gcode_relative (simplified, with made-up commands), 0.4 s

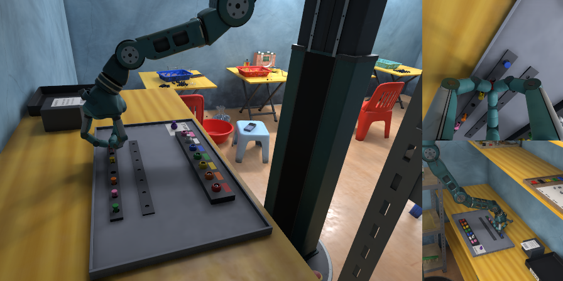R 541 -126 38, 0 0 -100, -99 15 0, 6, tips 0 -12 137, 9 5 137, -10 6 137. Base. Camera 671 536 394, -50 -74 -46, -84 54 5

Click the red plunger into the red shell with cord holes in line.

G91 G1 X-23.2 Y37.2 Z22.4 A-0.2 B0.0 C13.0 S7.9
